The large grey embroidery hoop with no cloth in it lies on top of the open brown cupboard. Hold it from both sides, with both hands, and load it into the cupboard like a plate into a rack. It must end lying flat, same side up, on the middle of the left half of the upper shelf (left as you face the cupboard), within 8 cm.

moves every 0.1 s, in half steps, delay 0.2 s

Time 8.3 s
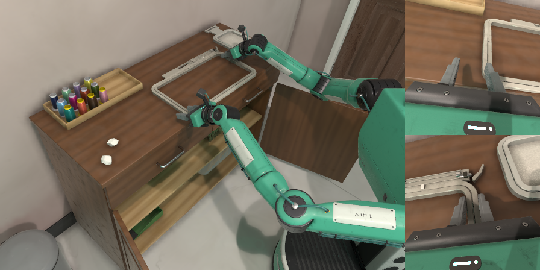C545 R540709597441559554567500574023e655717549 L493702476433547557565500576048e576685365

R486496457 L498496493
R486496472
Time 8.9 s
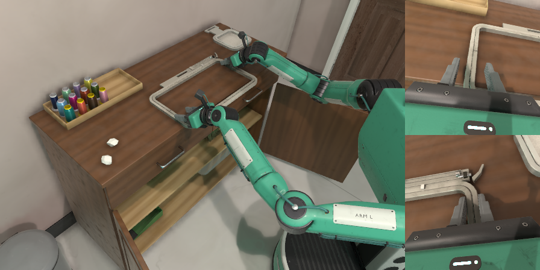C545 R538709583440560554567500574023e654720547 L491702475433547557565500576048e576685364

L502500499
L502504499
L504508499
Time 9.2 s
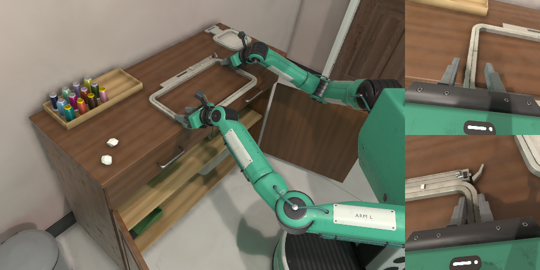C545 R538709583440560554567500574023e654720547 L491702475433547557565500576048e576685364

L504510501
L502508500
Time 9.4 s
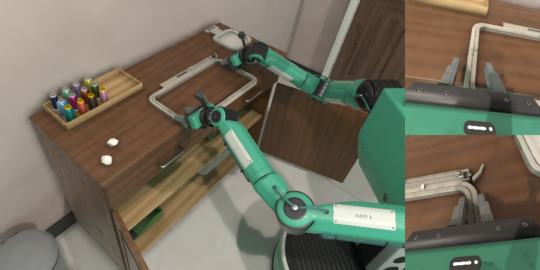C545 R538709583440560554567500574023e654720547 L491703475433547557565500576048e576686364

L502508499
L502508499
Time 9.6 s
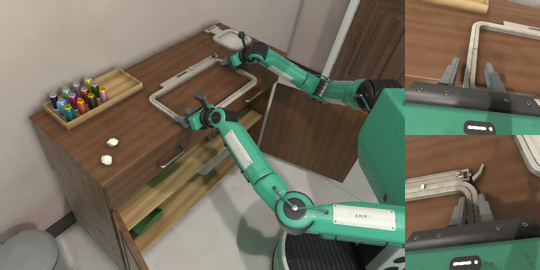C545 R538709583440560554567500574023e654720547 L492704475433547557565500576048e576686364

L502508499
L502508500
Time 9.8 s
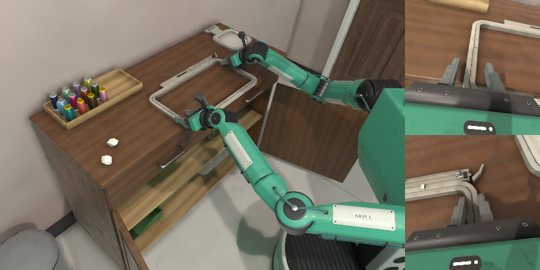C545 R538709583440560554567500574023e654720547 L492705475433547557565500576048e576687365

L504508499
L504508499
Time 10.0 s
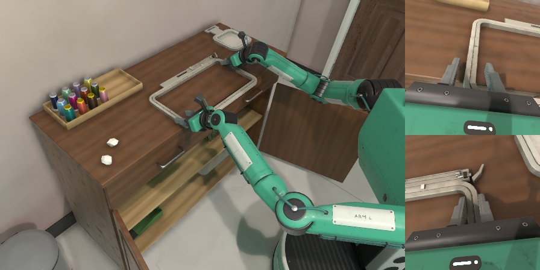C545 R538709583440560554567500574023e654720547 L491707475433547557565500576048e576688365

L502508499
L502508499
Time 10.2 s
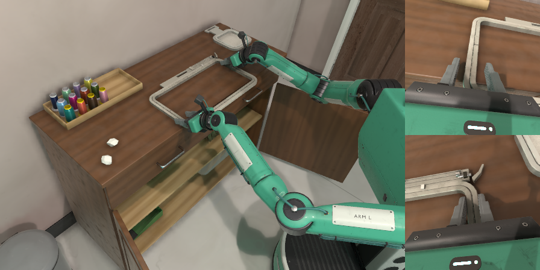C545 R538709583440560554567500574023e654720547 L492708475433547557565500576048e577688365

L502508499
L501510496
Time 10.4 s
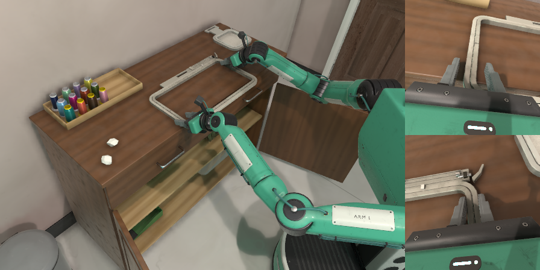C545 R538709583440560554567500574023e654720547 L492709475433547557565500576048e577689365

L502510499
L502508499
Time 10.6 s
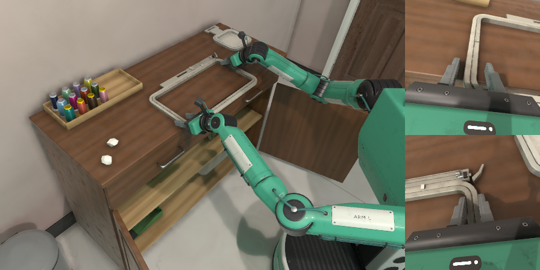C545 R538709583440560554567500574023e654720547 L492710475433547557565500576048e577689365

L502498499
hold
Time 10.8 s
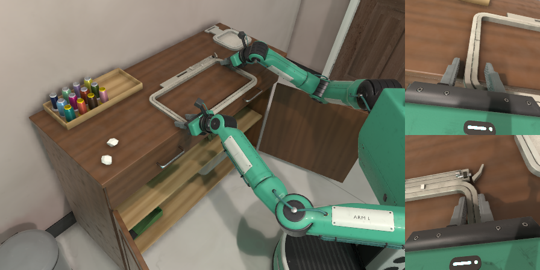C545 R538709583440560554567500574023e654720547 L492711475432547557565500576047e577690365

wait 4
L502496499500500500460
L502496499500500500460
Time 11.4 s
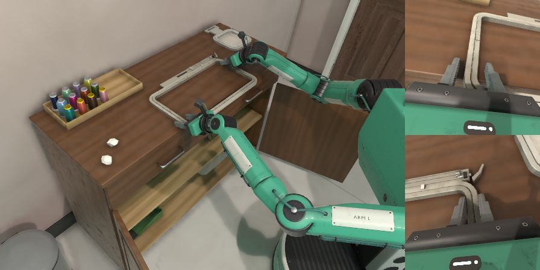C545 R538709583440560554567500574023e654720547 L492711475433547557565500576048e577690365

L502496499500500500460
L501496496500500500472
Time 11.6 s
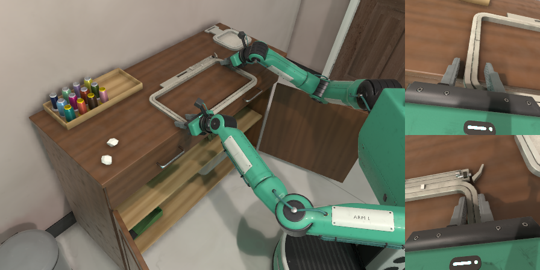C545 R538709583440560554567500574023e654720547 L492711475433547557564500576036e577690365

hold
L502500499
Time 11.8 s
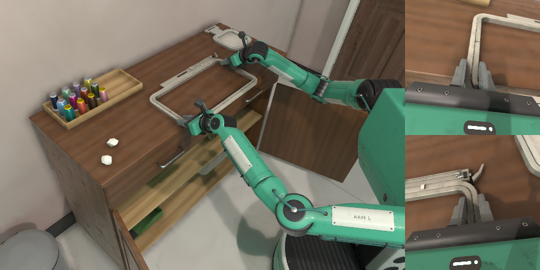C545 R538709583440560553567500575023e654720547 L492711475433547557565500576023e577690365

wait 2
R506484493 L506486491
R510470484500500500500 L513472483
R519462466499500498500 L519460466498500500500
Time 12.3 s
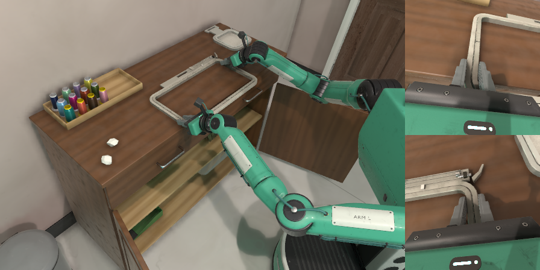C545 R538709583440560553567500575023e654720547 L492711475433547557565500576022e577690365

R526464445497500497500 L526458445497500497500
R527468424495500495500 L530460423495500497500
